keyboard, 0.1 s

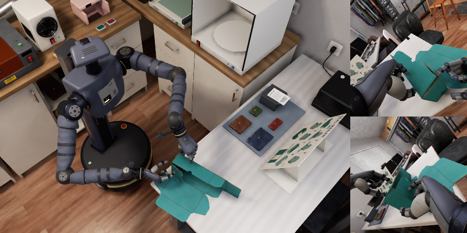R -51 1536 737, 82 3 57, 57 2 -82, 35, tips 15 13 124, 15 82 125, 6 44 74, -10 40 66, -21 39 60. L 38 1472 763, 5 100 -6, -60 8 80, 26, tips 15 -21 124, 13 -81 126, 7 -44 74, -9 -40 66, -21 -39 60. Base. Camera 2418, -1 82 57, 100 1 0

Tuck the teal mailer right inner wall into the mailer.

R> d3 s1 e3 x2 L> d1 w2 x4 index 1 2 0
